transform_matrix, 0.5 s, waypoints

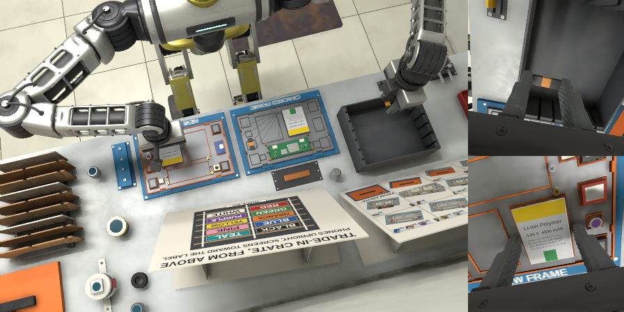R 311 -180 18, 0 0 -100, -1 -100 0, 64. L 362 395 99, 0 0 -100, 100 -1 0, 33. Base. Camera 668 -67 989, -29 5 -96, 25 97 -2
right matrix: 1.000 -0.006 -0.005 0.311 -0.006 -1.000 0.001 -0.180 -0.005 -0.001 -1.000 0.018; gripper: 0.064
left matrix: 0.009 1.000 0.002 0.362 1.000 -0.009 0.002 0.395 0.002 0.002 -1.000 0.099; gripper: 0.033
base: 0.000 0.000 0.000

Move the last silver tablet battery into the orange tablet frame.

right matrix: 1.000 -0.007 -0.005 0.311 -0.007 -1.000 0.002 -0.132 -0.005 -0.002 -1.000 0.042
left gripper: 0.029
